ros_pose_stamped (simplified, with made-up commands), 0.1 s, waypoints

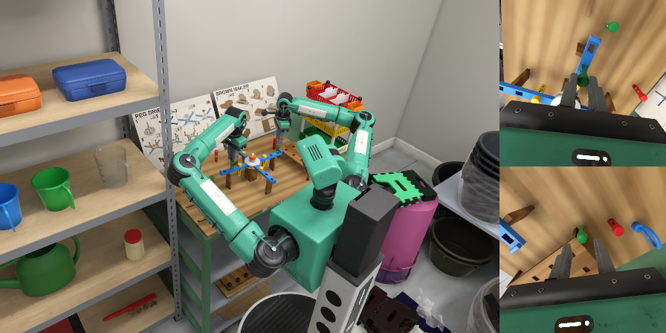R 576 -412 125, 0 0 -100, 82 -58 1, 34. L 557 -67 176, 1 -1 -100, 100 2 1, 17. Base. Camera -418 921 1166, 53 -60 -60, -71 -70 7
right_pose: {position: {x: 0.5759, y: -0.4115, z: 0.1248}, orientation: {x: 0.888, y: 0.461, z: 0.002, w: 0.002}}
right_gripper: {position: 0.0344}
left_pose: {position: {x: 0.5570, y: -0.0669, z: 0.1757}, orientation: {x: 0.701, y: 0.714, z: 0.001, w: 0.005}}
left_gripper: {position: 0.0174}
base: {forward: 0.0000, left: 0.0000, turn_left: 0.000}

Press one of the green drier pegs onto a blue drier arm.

right_pose: {position: {x: 0.5757, y: -0.4108, z: 0.1249}, orientation: {x: 0.887, y: 0.461, z: 0.002, w: 0.000}}
left_pose: {position: {x: 0.5574, y: -0.0671, z: 0.1536}, orientation: {x: 0.704, y: 0.710, z: 0.000, w: 0.006}}
left_gripper: {position: 0.0004}
base: {forward: 0.0000, left: -0.0002, turn_left: -0.001}
